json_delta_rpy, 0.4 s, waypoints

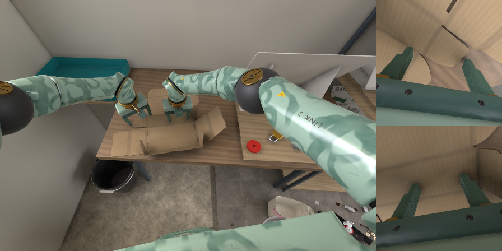R 594 -35 16, 12 0 -99, 2 -100 0, 69. L 614 135 26, 17 -5 -98, -35 93 -10, 86. Base. Head -9 54. Camera 143 -10 585, 58 -9 -81, -15 -99 0

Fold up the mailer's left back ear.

{"right": {"position": {"x": -0.2, "y": -0.6, "z": -10.2}, "rotation": {"roll": -0.5, "pitch": -0.1, "yaw": 0.0}, "grip": 0.64}, "left": {"position": {"x": 0.5, "y": -10.6, "z": 5.5}, "rotation": {"roll": -6.7, "pitch": -2.0, "yaw": 0.1}}, "base": {"forward": 0.0, "left": 0.1, "turn_left": 0.1}}
